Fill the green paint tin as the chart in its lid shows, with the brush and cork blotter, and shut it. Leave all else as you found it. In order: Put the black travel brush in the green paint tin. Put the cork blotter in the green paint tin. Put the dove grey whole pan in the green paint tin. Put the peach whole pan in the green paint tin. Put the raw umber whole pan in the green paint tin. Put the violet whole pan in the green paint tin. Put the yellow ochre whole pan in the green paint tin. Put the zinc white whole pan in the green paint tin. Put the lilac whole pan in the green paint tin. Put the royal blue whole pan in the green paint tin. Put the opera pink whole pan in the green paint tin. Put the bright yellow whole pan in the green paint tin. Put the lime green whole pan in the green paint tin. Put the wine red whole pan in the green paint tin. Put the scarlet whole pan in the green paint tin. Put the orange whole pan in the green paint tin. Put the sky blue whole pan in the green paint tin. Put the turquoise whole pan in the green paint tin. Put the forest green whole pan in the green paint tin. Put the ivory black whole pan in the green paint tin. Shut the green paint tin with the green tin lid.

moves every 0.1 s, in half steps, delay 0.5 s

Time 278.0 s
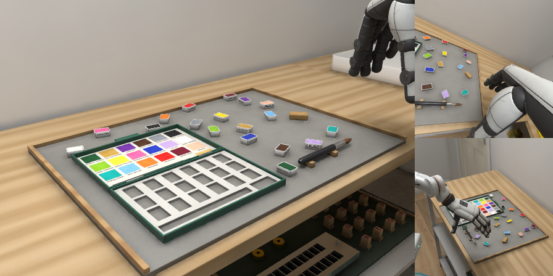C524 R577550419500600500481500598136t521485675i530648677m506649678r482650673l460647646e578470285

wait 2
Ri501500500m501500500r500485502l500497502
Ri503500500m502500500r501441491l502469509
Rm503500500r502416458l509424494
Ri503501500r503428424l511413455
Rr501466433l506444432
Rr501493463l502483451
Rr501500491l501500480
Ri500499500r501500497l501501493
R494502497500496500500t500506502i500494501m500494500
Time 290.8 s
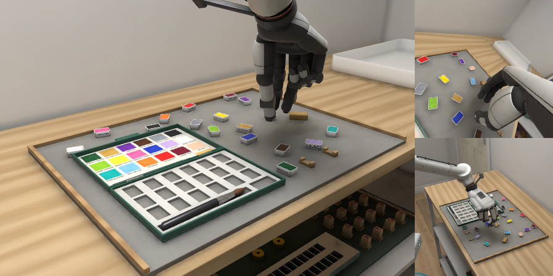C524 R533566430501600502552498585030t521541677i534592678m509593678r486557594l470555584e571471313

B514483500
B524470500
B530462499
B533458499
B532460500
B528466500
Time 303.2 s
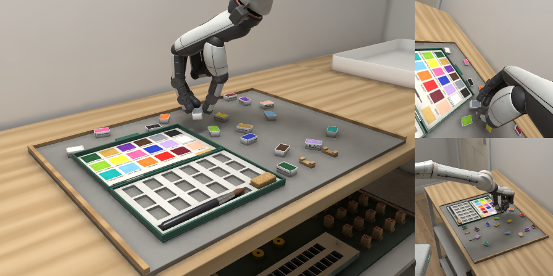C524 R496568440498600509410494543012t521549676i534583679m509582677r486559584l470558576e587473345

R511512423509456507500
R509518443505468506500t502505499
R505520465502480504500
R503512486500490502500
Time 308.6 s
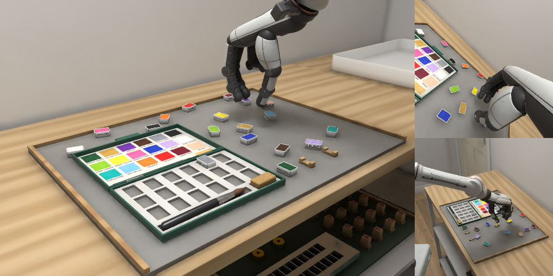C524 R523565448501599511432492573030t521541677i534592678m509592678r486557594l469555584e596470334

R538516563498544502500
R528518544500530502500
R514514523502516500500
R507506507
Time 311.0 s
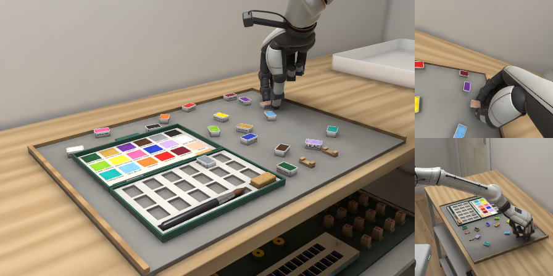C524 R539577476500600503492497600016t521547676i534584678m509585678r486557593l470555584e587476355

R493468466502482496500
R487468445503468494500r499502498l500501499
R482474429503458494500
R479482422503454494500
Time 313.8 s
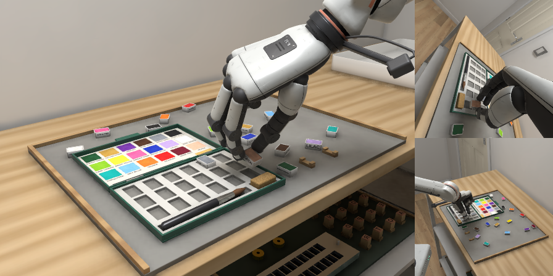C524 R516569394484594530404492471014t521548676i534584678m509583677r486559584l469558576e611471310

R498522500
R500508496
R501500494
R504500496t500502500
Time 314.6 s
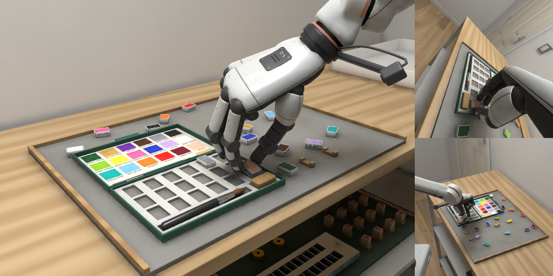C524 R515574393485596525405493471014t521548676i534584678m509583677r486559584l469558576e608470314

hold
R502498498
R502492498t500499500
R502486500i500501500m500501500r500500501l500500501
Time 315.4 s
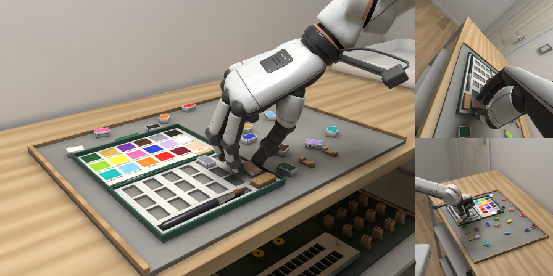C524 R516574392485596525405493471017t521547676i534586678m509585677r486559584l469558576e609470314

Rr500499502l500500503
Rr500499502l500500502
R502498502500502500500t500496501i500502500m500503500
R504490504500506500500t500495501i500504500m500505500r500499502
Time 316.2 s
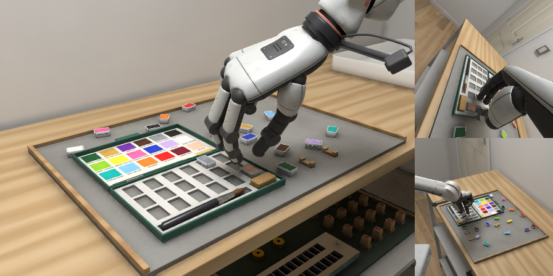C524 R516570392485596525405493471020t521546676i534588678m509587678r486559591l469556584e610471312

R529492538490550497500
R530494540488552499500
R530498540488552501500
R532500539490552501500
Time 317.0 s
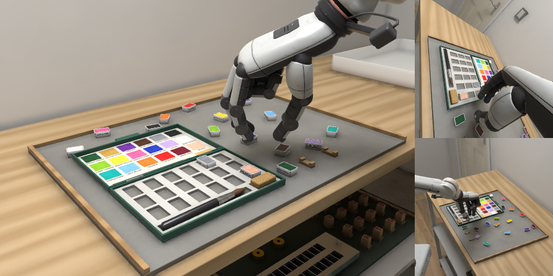C524 R524566402497598517402494518030t521541676i534592678m509592678r486557594l469555584e612472308

R527514528494538505500
R520518520496528502500
R513518513498518500500
R507512505500508500500
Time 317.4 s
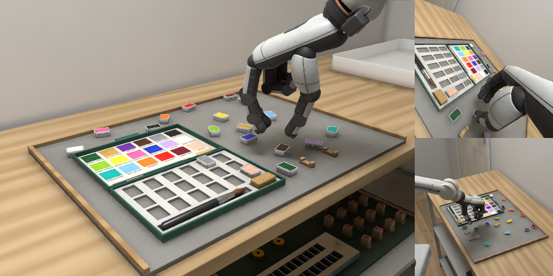C524 R530566410500600508416495554030t521541676i534592678m509592678r486557594l469555584e612472307

hold
hold
hold
R502518500500500498500
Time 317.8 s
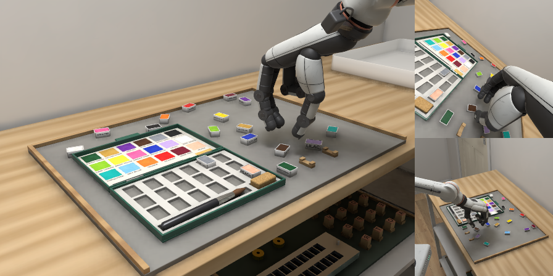C524 R535569416498600503434497575030t521541676i534592678m509592678r486557594l469555584e611471308

R502534500t500502500i500498500m500498500
R502532500500498498500t500503499m500498499r500500499
R502520500t500502500i500497500m500498500r500500501
Rt500506500i500494500m500495500
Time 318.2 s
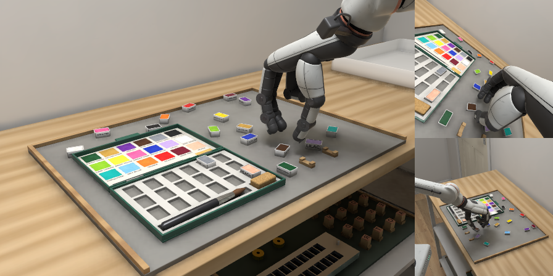C524 R536571416498600502437497578030t521541676i534592678m509592678r486557594l469555584e611471309

Rt500508501r500500501
Rt500505501i500494500m500495500
Rt500503500i500495500m500495500
Rt500501499i500498499m500499499r500500499
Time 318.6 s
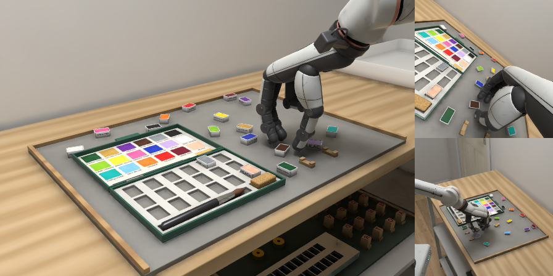C524 R536576417499600502437498577027t521542676i534591678m509591678r486557593l469555584e609471311

Rt501504498i499497498m500499499r500500496l501501497
R500496498l501501496
R500490500t501506499i499496499m500498500r500500496
R502480500r500500496l500501497
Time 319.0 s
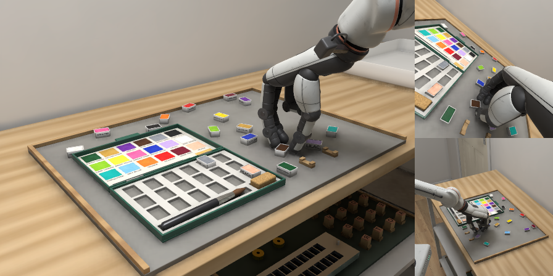C524 R536577417499600502437498577016t521548677i534585679m509586678r486557594l469555584e609471312

R498472498500498500500r500500496l500501497
R483466491504488498500r500501496l500501497
R464464483505474493500l500500497
R443468473509458493500
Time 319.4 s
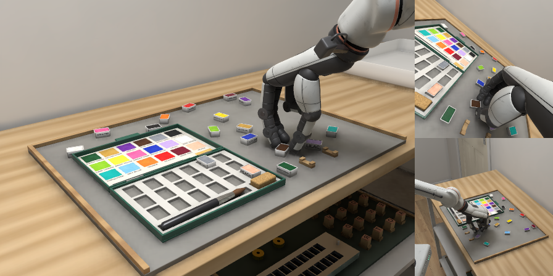C524 R536577416499600502437498577014t521549676i534585678m509584677r486557591l470556582e609471311

R429476466511448493500r499502498
R422484463513444493500
R424490462514444495500
R424494462514442499500
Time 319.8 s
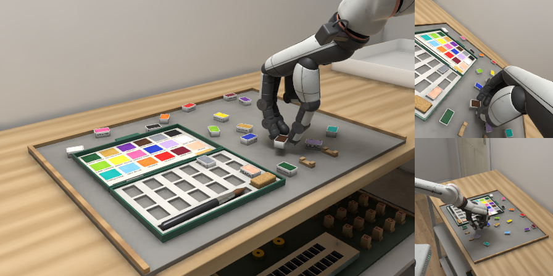C524 R535572416500600504434497575012t521549677i534585678m509582677r486557587l470557578e610471310

R426498462514442501500
R428502462512444501500
R431504464512446503500
R437510469512450505500
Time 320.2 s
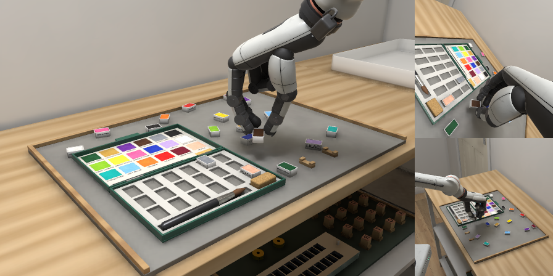C524 R523567411504599512414497552012t521549677i534585678m509582677r486559584l469557576e610471313

R448512474511458507500
R464516481507470505500
R479514490502482504500
R492510495
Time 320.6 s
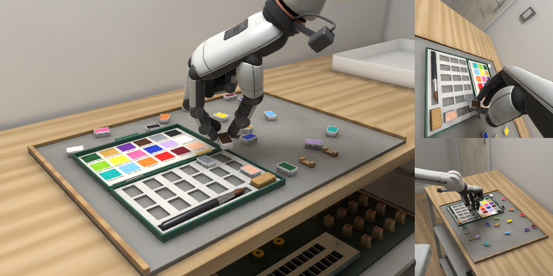C524 R504566403499597525400497506012t521549677i534585678m509582677r485559584l469557576e607470319

hold
hold
hold
R502514504492500499500
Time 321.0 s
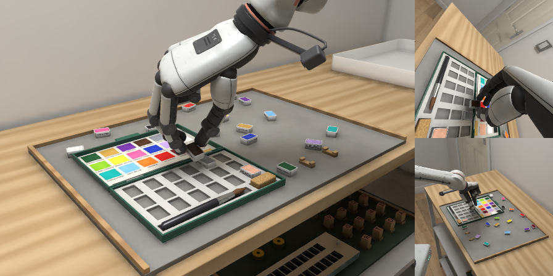C524 R492568397488594532403496475012t521549677i534585678m509582677r485559584l469557576e601469325

R501526506488502497500
R500522504492502499500
R500508496
R503500494500500500500
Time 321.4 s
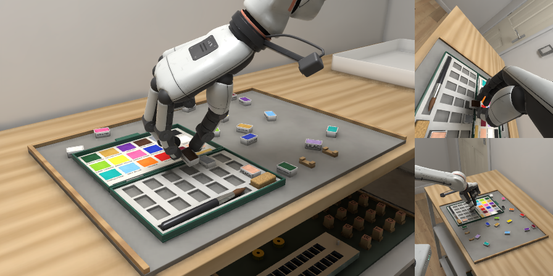C524 R491570397486594531404496472012t521549677i534585678m509582677r485559584l469557576e600469326

R503500494t501503499i500496499
Rt500501500i500499500
R504500498t500499500i500501500m500501500
Rt500499500i500502500m500502500
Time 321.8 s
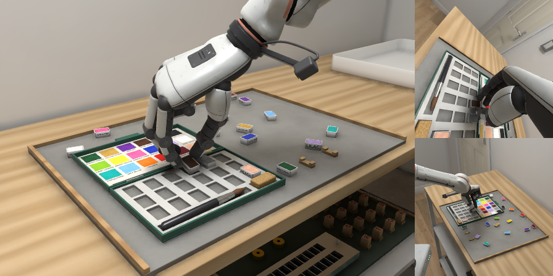C524 R490574397488596526404495473012t521549677i534585678m509582677r485559584l469557576e597470329

R502500500t500498500i500502500m500503500
Rt501497500i500503500m500503500
hold
Rt501497500i500501500
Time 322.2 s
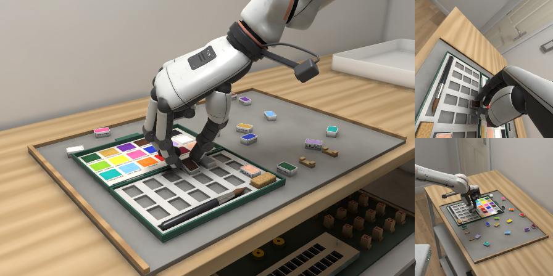C524 R490574396488596526404495473013t521549676i534585678m509582677r485559584l469557576e597470329

R502498500t500497500
R502492500
R502486498t500497501
R502478498
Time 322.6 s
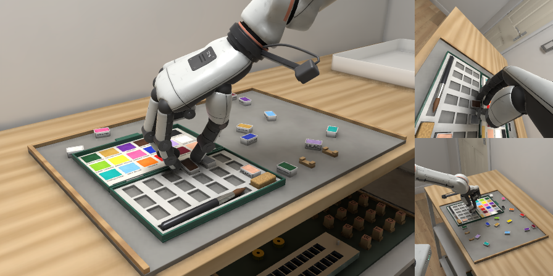C524 R491574396488596526404495473017t520548676i534587679m509585677r485559584l469557576e597470329

R502474500t500500501m500501500r500500503l500499502
R502480502t500501500i500499500l501499506
Rm500502501
Rr500500503l501499505
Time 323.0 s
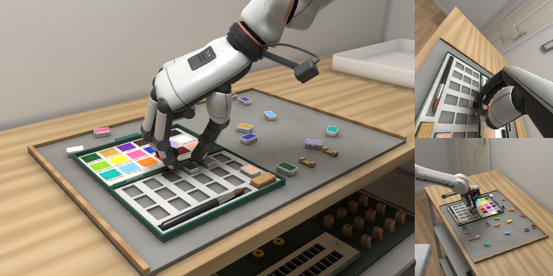C524 R490574396488596526404495473020t521546676i534589679m509586677r485559584l469557576e597470329

Rr500500503
R502498500t500498500i500502500m500502500l500500503
R505490512t500496500i500505500m500505500r500500503
R508482527498502500500t500496500
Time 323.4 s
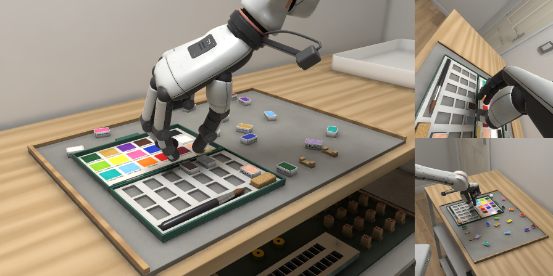C524 R491569396488596526404495473021t521545677i534588679m509586677r486559586l469556578e598469327

R515480557496504498500r500499502
R522484586494504499500
R525488606492506499500r500499501
R528492614492508497500r500499501
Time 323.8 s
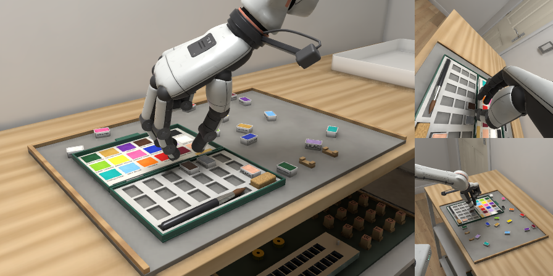C524 R491569396488596526404495473022t521545677i534588679m509588678r486559590l470555583e598469327

R528494618492508497500r500499501
R528496616494506499500r500499501
R530498618494506499500
R530500616494506499500
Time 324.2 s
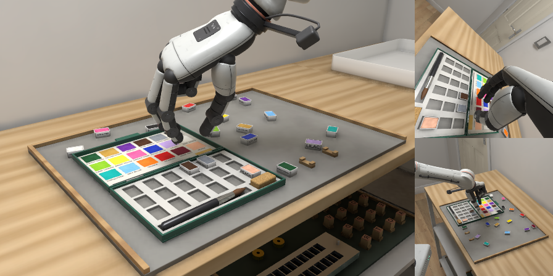C524 R493566405489596524403495475030t521541677i534592679m509592678r486559592l469556584e595470332

R528502618494508499500
R528504616494508499500
R530506616494508499500
R530508614496508498500
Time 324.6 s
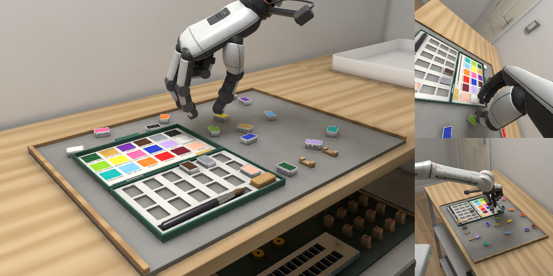C524 R500565432491598517402495480030t521541677i534593679m509592678r486557593l469556584e587474348

R525512606496506498500
R522514594496506498500
R518516569
R509514539500502500500
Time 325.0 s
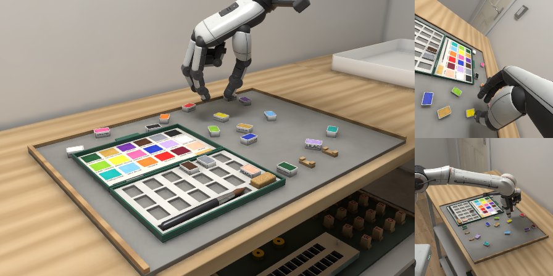C524 R506566457493599511401495485030t521541677i534593679m509593678r486557594l469556584e583483367

R503506516
hold
hold
hold
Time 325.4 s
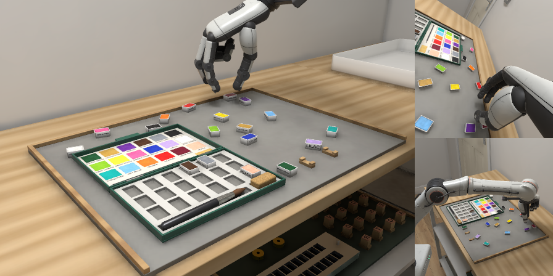C524 R512569480495600506401496490030t521541677i534593679m509593678r486557594l469556584e580499387

hold
hold
hold
hold
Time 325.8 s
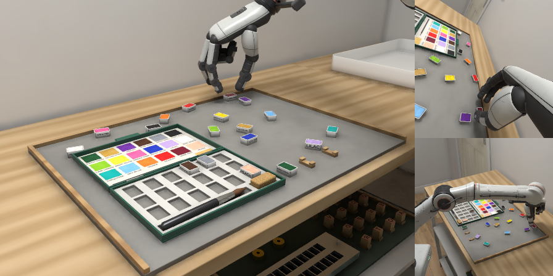C524 R513571486496600505401496491030t521541677i534593679m509593678r486557594l469556584e580505392

hold
R502508498
R502518498502500502500
R502520500
R502512500
R502508498
R503502494
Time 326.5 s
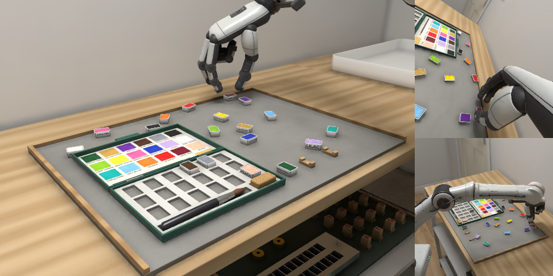C524 R513571486496600506401496491030t521541677i534593679m509593678r486557594l469556584e580505392

R507496487
R512496479
R514498477
R512496477
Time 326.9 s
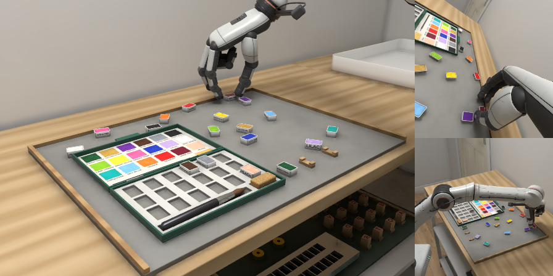C524 R513575486495600506401495491030t521541677i534593679m509593678r486557594l469556584e580504392

R509490485
R510484495498500498500
R532480503494500497500
R555480505490500495500
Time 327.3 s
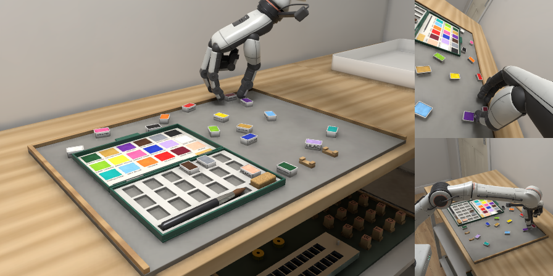C524 R514575483495600506401495491030t521541677i534593679m509593678r486557594l469556584e581501389

R547484504492500497500
hold
R502500498498500498500
hold
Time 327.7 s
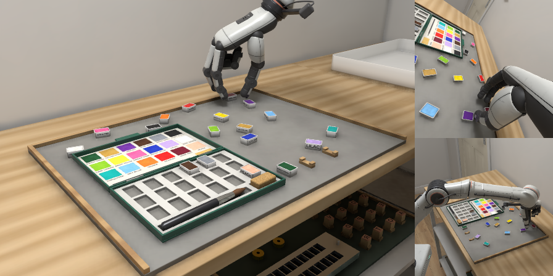C524 R517573481496600506401496491030t521541677i534593679m509593678r486557594l469556584e582498387

hold
R502514498500508500500
R504532498500514500500t500502500i500497500m500498500
R504532498500512500500t501505499i499496499m500498499r500500499l501500499
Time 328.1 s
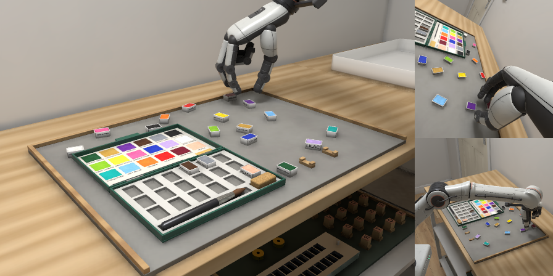C524 R524571481497600501400497491030t521541677i534593679m509593678r486557594l469556584e584499389

R502518498500504500500t500503500i500496500m500498500r500500501l501500500
Rt500505500i500494500m500495500r500500501
R502500498m500492500r500500501
Rt500504500i500494500m500495500
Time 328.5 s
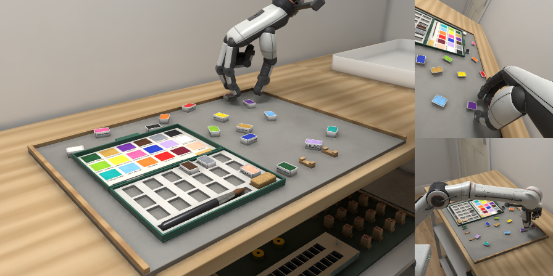C524 R524573481498600501400498495030t521541677i534593679m509593678r486557594l469556584e584499389

Rt500505500m500495500
Rt500502499i499497499m500501500r500500499
Rt500504498i499497498m500500499r500500496l500500497
R502494500
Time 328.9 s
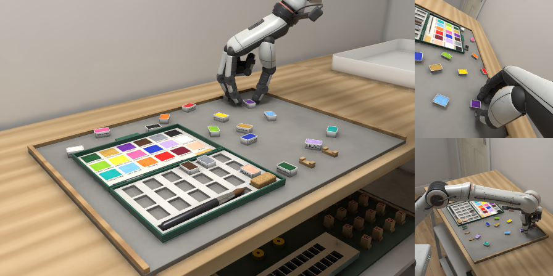C524 R524577481498600500400498498020t521546677i534587679m509588678r486557594l470556584e585499388

R502488500t501507499i500495499m500497500r500500496l501500496
R502478498t501506499m500497500r500500496l501501496
R499472494r500500496
R490466473502498500500r500501496l500501497
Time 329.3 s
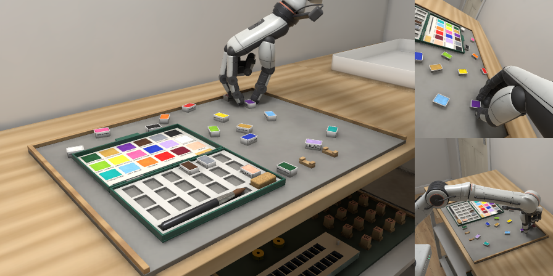C524 R524577481498600500400498498015t521548677i534584679m509584678r486557594l470556584e585498388

R479468448506496501500
R467470419510494501500
R459476397510492501500t502504499i498494498r499502498l500501499
R454482390510490501500
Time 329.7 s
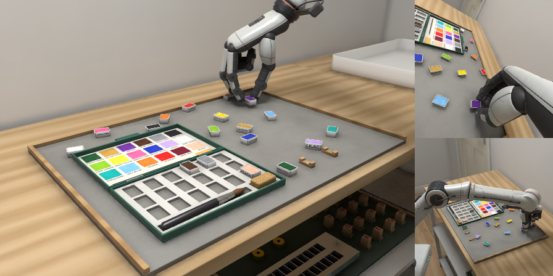C524 R524575481498600501400498498012t521549676i535584679m509582677r486557588l470557579e585498387

R456486389510490503500
R456490387510492503500
R456492387510492503500
R454494386510490503500
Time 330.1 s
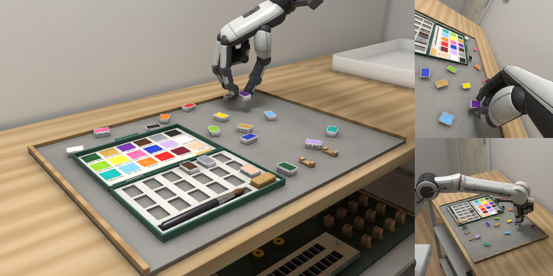C524 R518568468497600506400498494012t520549676i535584679m509581677r486558586l470557577e585489377

R454494386510490503500
R456496389508490505500
R456498389508490505500
R456502387510490505500
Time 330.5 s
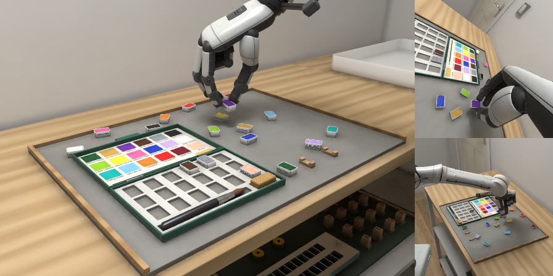C524 R508566445495599514401497488012t521549676i534584678m509581677r485559584l469558576e586477357

R456504389510490505500
R459508395508492505500
R462510405507492505500
R474512434504494504500
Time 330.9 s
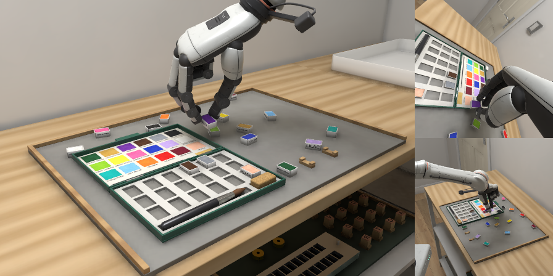C524 R497566421492597522402496481012t521549676i534584678m509581677r485559584l469558576e591472340

R487512461502496502500
R495508484
R500502496498498502500
hold
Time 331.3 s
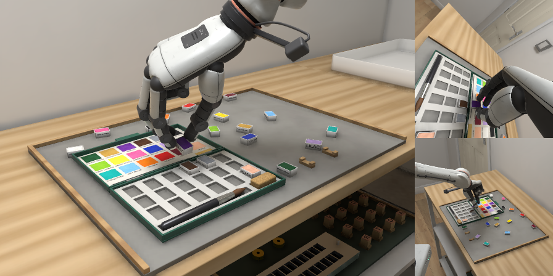C524 R487567398488595530403495475012t521549676i534584678m509581677r485559584l469558576e597470329

hold
hold
hold
hold
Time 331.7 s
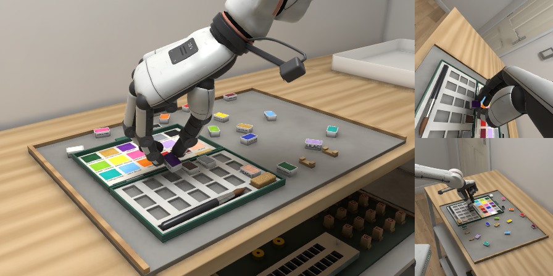C524 R484569391486594532404495472012t521549676i534584678m509581677r485559584l469558576e599469326

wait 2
R502514504494504501500
R500526504490508501500
R500524502492508501500
R502508498
R504500496
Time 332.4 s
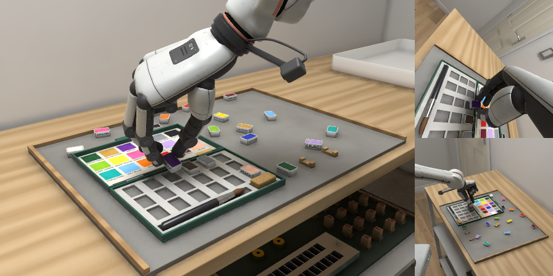C524 R484569391485594531404495472012t521549676i534584678m509581677r485559584l469558576e599469327

R503498494t502504499i499496499
R502500496t501501500i500499500
R502500498t500499500i500501500m500501500
Rt500498500i500501500m500502500
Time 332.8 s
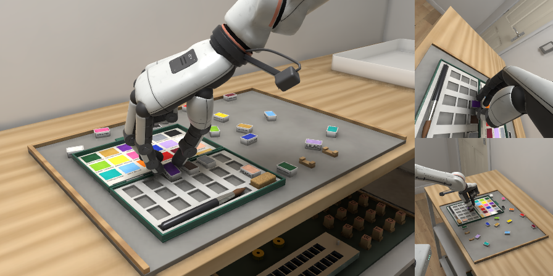C524 R483574391487595527403493476012t521549676i534584678m509581677r485559584l469558576e596470329

R502500498t500498500i500502500m500503500
Rt500497500i500503500m500503500
hold
hold
